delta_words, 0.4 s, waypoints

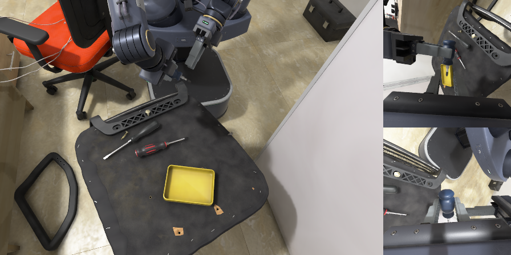R -34 523 507, 30 83 48, 42 -56 71, 30. L 26 502 524, -44 58 -69, 23 81 53, 26. Camera 1275, 5 86 51, 100 -6 0

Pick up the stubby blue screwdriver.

R left 4 up 2 away 3 tipaway 1 cw 1 close 30 L right 0 tipaway 0
